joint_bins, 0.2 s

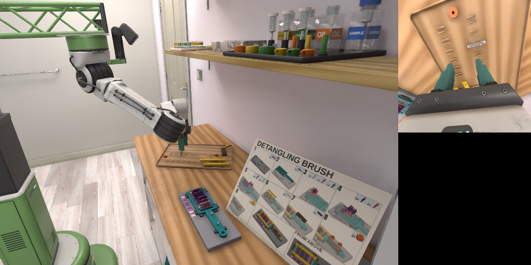R joints 52 65 -114 131 56 -90 119, 689 80 83, 0 0 -100, 56 83 0, 50. Torso joints 536. Base. Camera 412 -997 620, 30 87 -38, 94 -34 -4

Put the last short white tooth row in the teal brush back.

111 123 129 118 124 128 126 137 128 128 128 128
